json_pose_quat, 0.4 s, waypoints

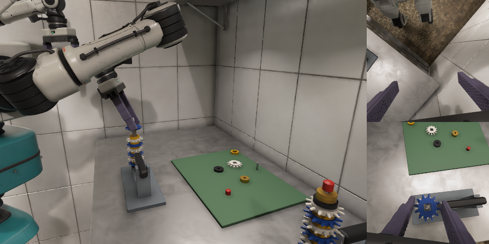R 375 -245 1042, 19 -37 -91, -89 -46 0, 56. L 427 107 1200, 0 0 -100, 0 100 0, 128. Base. Camera -247 -697 1272, 88 38 -29, 39 -92 -1
{"right": {"position": [0.375, -0.245, 1.042], "rotation": [0.113, 0.834, -0.509, 0.183], "gripper": 0.056}, "left": {"position": [0.427, 0.107, 1.200], "rotation": [0.000, -0.001, 1.000, 0.000], "gripper": 0.128}, "base": [0.000, 0.000, 0.000]}

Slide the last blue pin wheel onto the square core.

{"right": {"position": [0.375, -0.245, 1.020], "gripper": 0.052}}
